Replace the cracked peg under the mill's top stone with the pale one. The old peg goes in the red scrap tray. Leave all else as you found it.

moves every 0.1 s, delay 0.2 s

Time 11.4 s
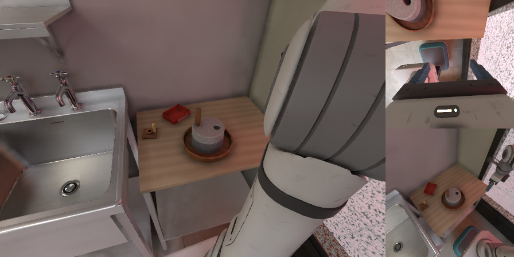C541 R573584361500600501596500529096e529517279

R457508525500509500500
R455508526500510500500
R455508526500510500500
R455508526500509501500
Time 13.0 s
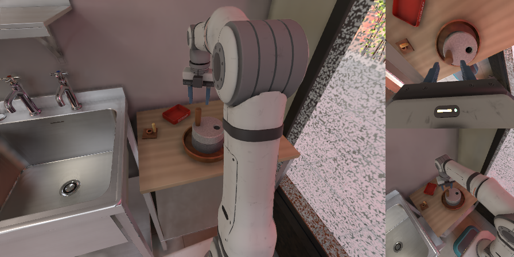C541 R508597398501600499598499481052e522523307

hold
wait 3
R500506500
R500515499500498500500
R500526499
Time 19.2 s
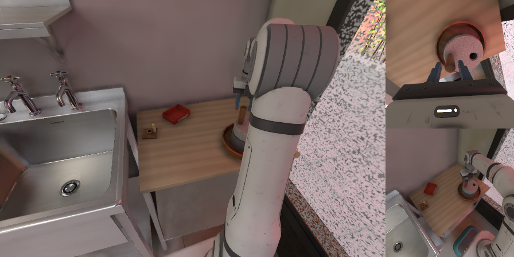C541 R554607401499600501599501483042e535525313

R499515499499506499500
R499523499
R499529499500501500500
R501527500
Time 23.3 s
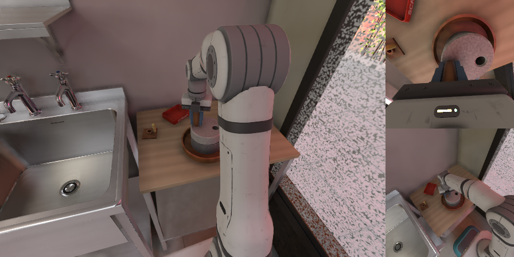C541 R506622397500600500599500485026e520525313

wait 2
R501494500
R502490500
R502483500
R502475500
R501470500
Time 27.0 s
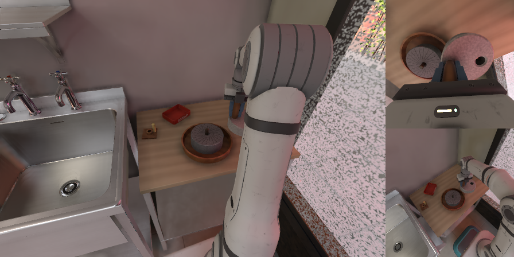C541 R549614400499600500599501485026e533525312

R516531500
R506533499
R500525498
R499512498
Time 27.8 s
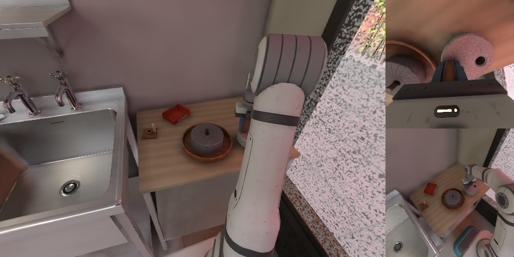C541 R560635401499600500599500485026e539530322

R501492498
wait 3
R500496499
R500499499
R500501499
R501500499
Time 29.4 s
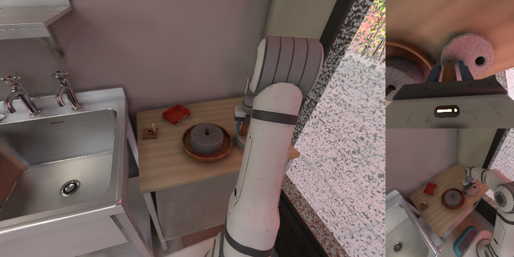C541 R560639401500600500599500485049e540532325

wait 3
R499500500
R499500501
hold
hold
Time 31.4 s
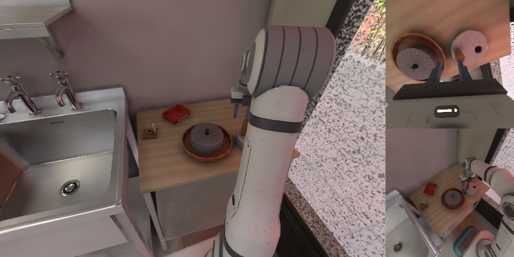C541 R550616400500600500599500490039e534525314

R452507492500494501500
R456507493500494501500
R465505495500495501500
R475504497500497500500
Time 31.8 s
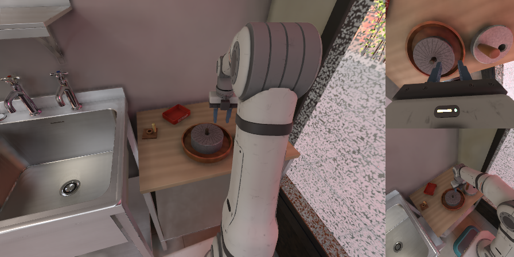C541 R530619397500600500600500499039e528524311

R487507498
R495509499
R499506499
hold
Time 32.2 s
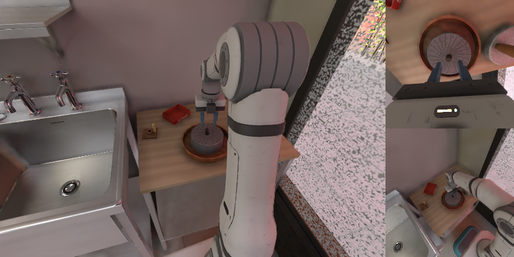C541 R518622395500600500600500504039e524524311

hold
hold
hold
hold
hold
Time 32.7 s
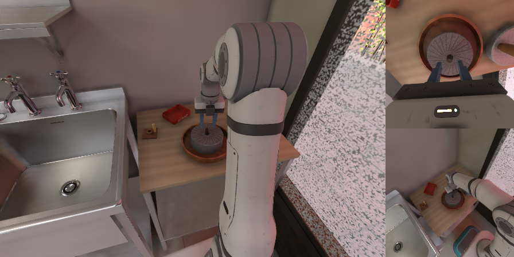C541 R518624395500600500600500504039e524524311

R500504502
R500509503
R500515502
R500519500
R500517500
R500512500
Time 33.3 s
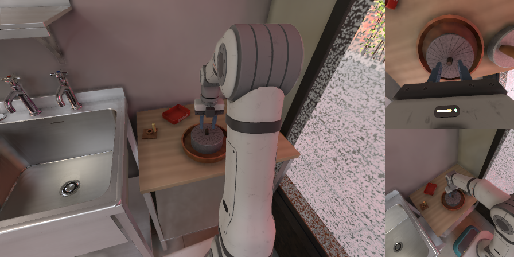C541 R518627396500600500600500504039e524525313

R500506500
hold
hold
R500500500500499500460
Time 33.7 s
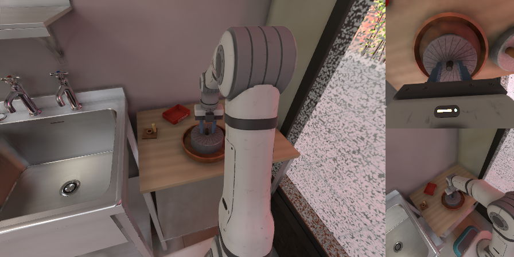C541 R518633396500600500600500504039e524526316

hold
hold
hold
hold
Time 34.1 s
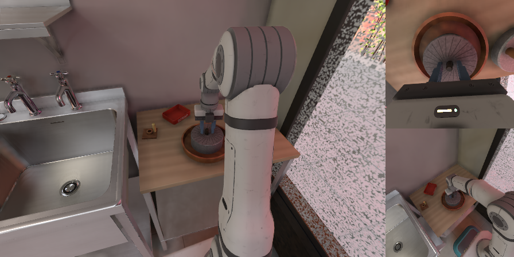C541 R518633396500600500600500505030e524526316

hold
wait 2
R500496500
R500493500
R500490500
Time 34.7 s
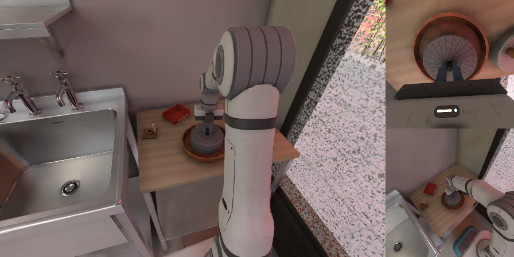C541 R518633396500600500600500505014e524526316

R500488500
R500486500
R501486500
R501486499
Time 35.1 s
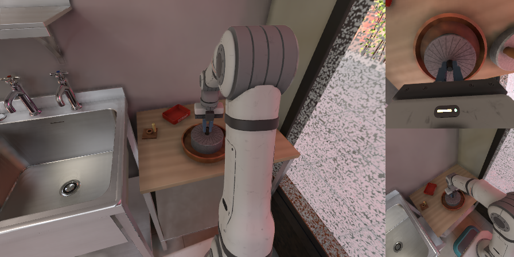C541 R518630396500600500600500505014e524526315

R500487499
R500489500
R500492500
R500496500
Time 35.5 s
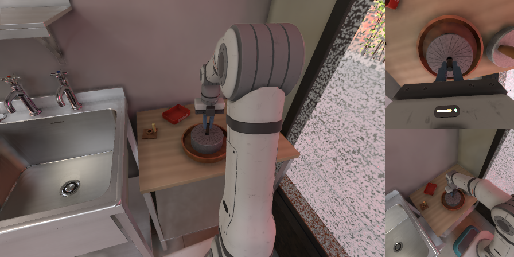C541 R518625396500600500600500505014e524525312

hold
hold
hold
hold
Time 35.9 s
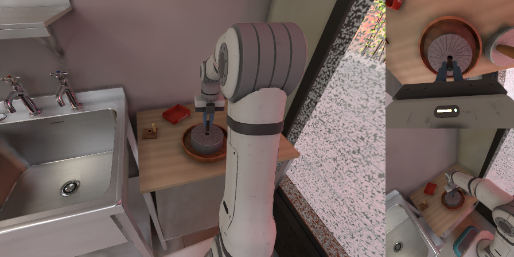C541 R518622396500600500600500505014e524524312

R500495500
R498491502
R493494509
R487500518500498500500
R480505528500497500500
R474507535500496500500
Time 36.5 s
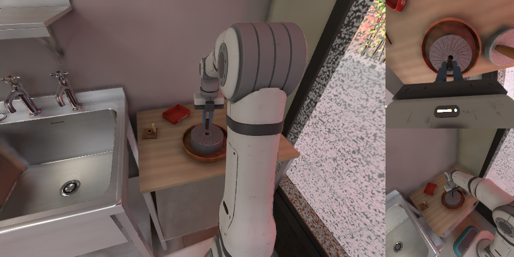C541 R517620397500600500600500505014e523525312

R469508540500495500500
R468509542501495501500
R468508543501495501500
R468508543501495500500
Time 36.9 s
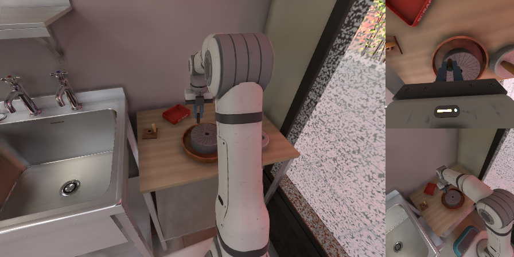C541 R506623411500600499599500511014e519531325

R468509543500496500500
R468509542500496500500
R469508541501495501500
R470507540501495501500
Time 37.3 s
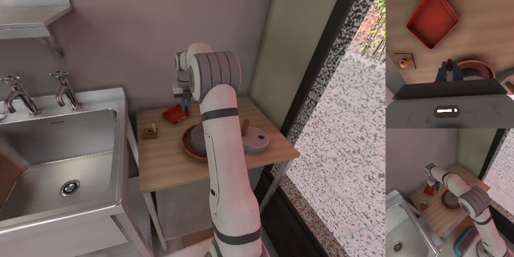C541 R493626429500600499598500518014e512545341

R475506533501496500500
R481506525
R490507514501499500500
R497508506
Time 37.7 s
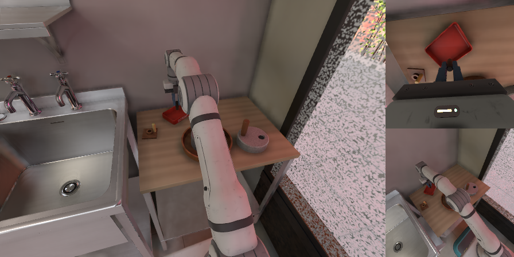C541 R480630445500600499597500524014e504564356

R499505501
hold
hold
R501500500
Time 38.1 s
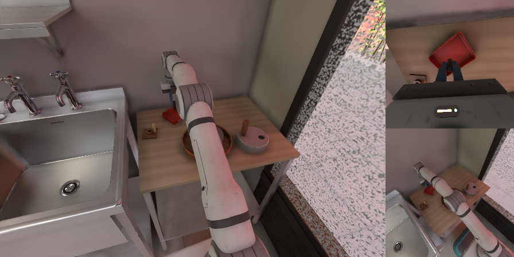C541 R478633449500600500597500525014e502571359

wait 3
R500504499
R499509499
R499516499
R500520499
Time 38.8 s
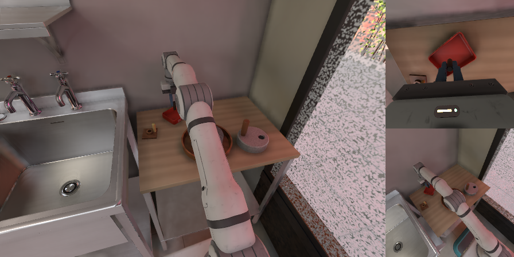C541 R478633449500600500597500525014e502571359

R500518500
R500513500
R500509500
R500506499500500500526
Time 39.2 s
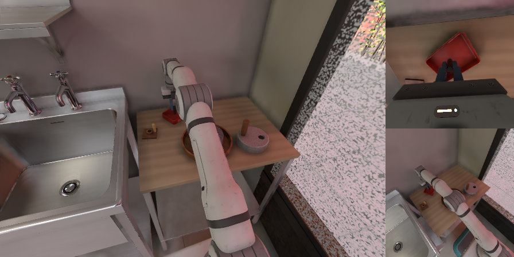C541 R477641449500600500597500525014e502571360

hold
hold
hold
hold
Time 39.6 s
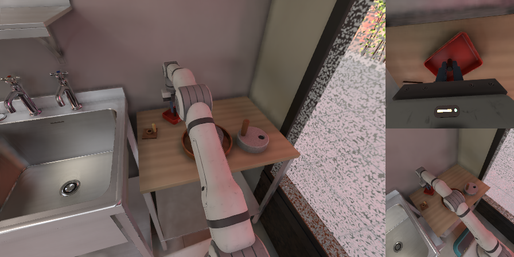C541 R477643449500600500597500525016e502572360

hold
hold
hold
hold
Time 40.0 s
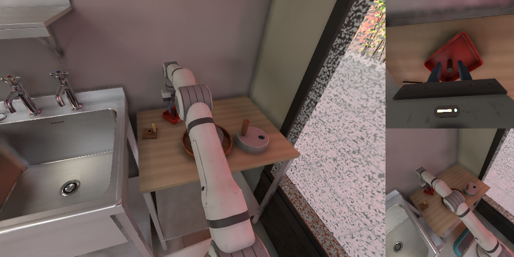C541 R477644449500600500597500525040e502572360

R500493500
R500485500
R499474498
R496469493
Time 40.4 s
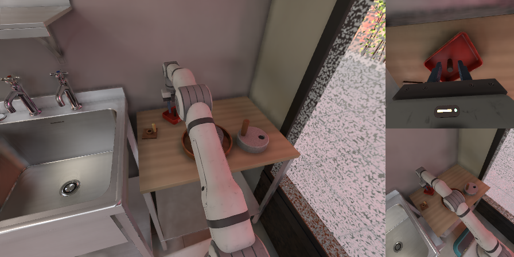C541 R477643449500600500597500525040e502572360

R488475481
R480485469
R474493459
R472496455
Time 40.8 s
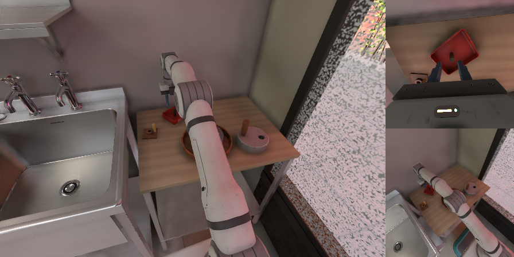C541 R475632445500600500597500525040e502566356

R471498453
R471498454
R476498461
R481499471
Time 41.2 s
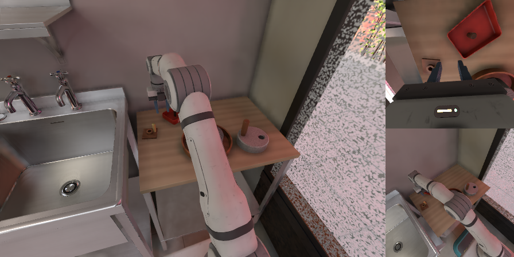C541 R463630427500600500597500525040e498550343

R489504483
R495508493
R499506498
hold
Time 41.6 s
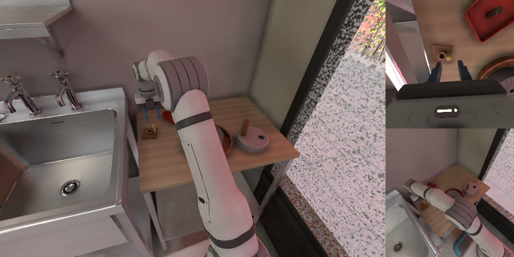C541 R455630415500600500597500525040e495544335

hold
hold
hold
hold
hold
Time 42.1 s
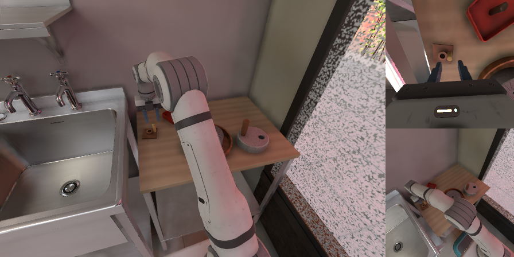C541 R455632414500600500597500525040e495544335

R499505503
R499510505
R499517505
R499520503
R500519501
R500514500
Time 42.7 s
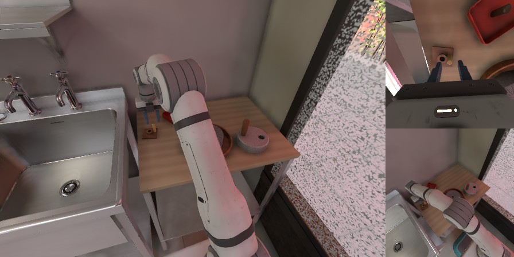C541 R454636416500600500597500525040e494546337

R500507499
hold
hold
R500500500500500500460
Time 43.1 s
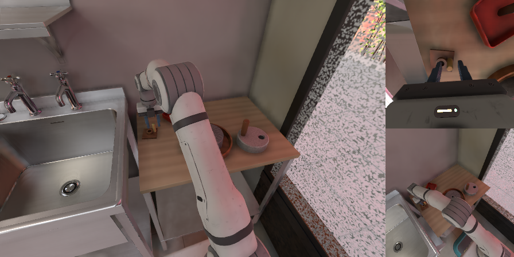C541 R454642416500600500597500525040e493548339

R500500500
hold
hold
hold
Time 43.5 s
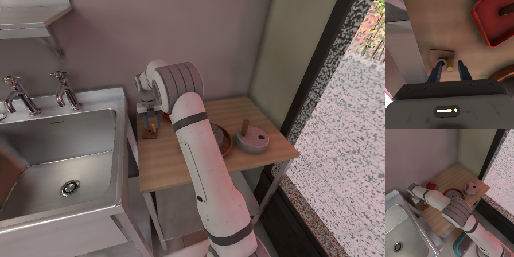C541 R454642416500600500597500525035e493548339

hold
hold
hold
hold
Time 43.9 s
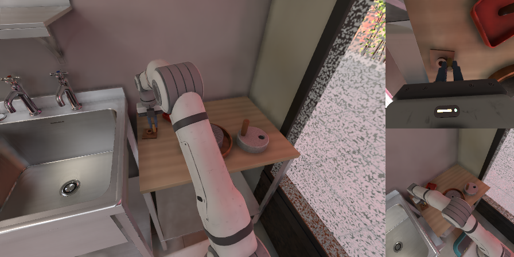C541 R454642416500600500597500525013e493548339

hold
R500493500
R500485500
R501475500
R504470499
R512471496
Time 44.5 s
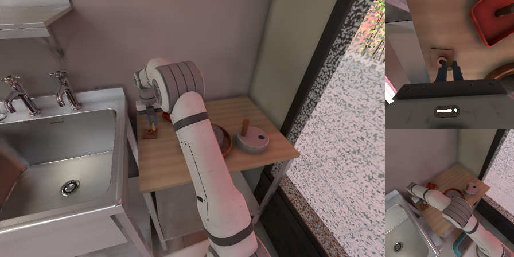C541 R454638416500600500597500525013e494548338

R522475492500502500500
R536483488500504500500
R547488485500505500500
R552491483499505500500
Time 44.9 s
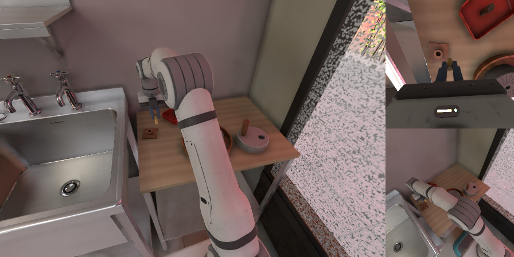C541 R461627414500600500597500523013e498542334

R552491483499505500500
R552492483500505500500
R552492483500505499500
R552491483500505499500
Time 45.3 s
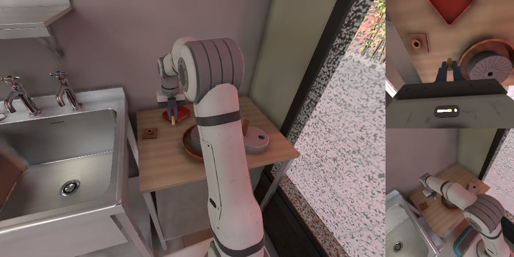C541 R483623407499600500599501516013e509533325

R552491483500504499500
R550492483500504500500
R545494485499504500500
R533500489499504499500
